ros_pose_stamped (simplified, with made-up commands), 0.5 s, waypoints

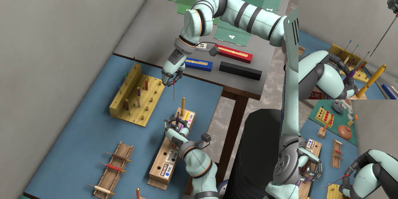R 445 0 1086, -1 -1 -100, 61 79 -1, 0, tips 15 30 90, 16 44 92, 6 36 57. L 417 19 939, 5 -98 -18, -100 -5 -1, 0, tips 15 -29 90, 16 -47 92, 5 -37 54. Base. Camera 319 777 1999, 15 -60 -78, -97 -24 0
right_pose: {position: {x: 0.4448, y: -0.0004, z: 1.0858}, orientation: {x: -0.324, y: -0.946, z: 0.006, w: 0.004}}
right_gripper: {position: 0.0000}
right_thumb: {thumb_x: 0.0146, thumb_y: 0.0304, thumb_z: 0.0901}
right_index: {index_x: 0.0158, index_y: 0.0438, index_z: 0.0918}
right_middle: {middle_x: 0.0058, middle_y: 0.0364, middle_z: 0.0568}
left_pose: {position: {x: 0.4169, y: 0.0194, z: 0.9394}, orientation: {x: 0.554, y: -0.531, z: 0.466, w: 0.441}}
left_gripper: {position: 0.0002}
left_thumb: {thumb_x: 0.0149, thumb_y: -0.0294, thumb_z: 0.0899}
left_index: {index_x: 0.0156, index_y: -0.0469, index_z: 0.0920}
left_middle: {middle_x: 0.0053, middle_y: -0.0374, middle_z: 0.0542}
base: {forward: 0.0000, left: 0.0000, turn_left: 0.000}

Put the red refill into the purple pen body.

right_pose: {position: {x: 0.4449, y: -0.0005, z: 1.0857}, orientation: {x: -0.324, y: -0.946, z: 0.006, w: 0.004}}
right_gripper: {position: 0.0004}
right_thumb: {thumb_x: 0.0154, thumb_y: 0.0326, thumb_z: 0.0891}
right_index: {index_x: 0.0159, index_y: 0.0415, index_z: 0.0905}
right_middle: {middle_x: 0.0058, middle_y: 0.0364, middle_z: 0.0569}
left_pose: {position: {x: 0.4189, y: 0.0228, z: 0.9359}, orientation: {x: 0.554, y: -0.531, z: 0.466, w: 0.441}}
left_gripper: {position: 0.0000}
left_thumb: {thumb_x: 0.0157, thumb_y: -0.0333, thumb_z: 0.0885}
left_index: {index_x: 0.0166, index_y: -0.0430, index_z: 0.0902}
left_middle: {middle_x: 0.0053, middle_y: -0.0375, middle_z: 0.0542}
base: {forward: 0.0000, left: 0.0001, turn_left: 0.000}
